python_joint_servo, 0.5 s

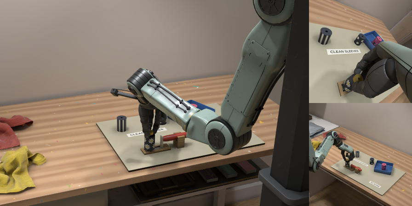R joints -21 12 91 -34 -87 65, 609 88 92, 1 0 -100, 68 -73 0, 17, tips 20 37 149, 31 73 151, 8 73 150, -14 52 67. Torso joints 758. Base. Camera -833 725 933, 83 -37 -42, -40 -92 2
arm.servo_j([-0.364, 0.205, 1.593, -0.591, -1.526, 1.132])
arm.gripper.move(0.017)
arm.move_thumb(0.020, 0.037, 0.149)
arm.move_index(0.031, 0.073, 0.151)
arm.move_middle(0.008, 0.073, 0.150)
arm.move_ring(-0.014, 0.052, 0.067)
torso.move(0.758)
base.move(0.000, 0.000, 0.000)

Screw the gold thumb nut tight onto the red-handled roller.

arm.servo_j([-0.390, 0.444, 1.238, -0.622, -1.896, 1.827])
arm.gripper.move(0.002)
arm.move_thumb(0.022, 0.048, 0.146)
arm.move_index(0.029, 0.066, 0.148)
arm.move_middle(0.008, 0.070, 0.148)
arm.move_ring(-0.014, 0.051, 0.067)
